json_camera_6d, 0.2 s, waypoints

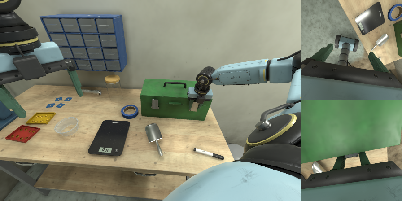R 247 34 704, 1 67 74, 99 7 -8, 37. L -236 0 301, 0 79 62, 76 -40 51, 110. Camera 1485, 0 -79 -61
{"right": {"position": [0.247, 0.034, 0.704], "rotation": [0.102, -0.741, 0.664, 0.995, 0.068, -0.077], "gripper": 0.037}, "left": {"position": [-0.236, 0.000, 0.301], "rotation": [-0.648, -0.468, 0.601, 0.761, -0.399, 0.511], "gripper": 0.110}}

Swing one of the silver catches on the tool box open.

{"right": {"position": [0.247, 0.034, 0.704], "rotation": [0.102, -0.742, 0.663, 0.995, 0.069, -0.076], "gripper": 0.022}, "left": {"position": [-0.236, 0.000, 0.301], "rotation": [-0.648, -0.468, 0.601, 0.762, -0.399, 0.511], "gripper": 0.110}}
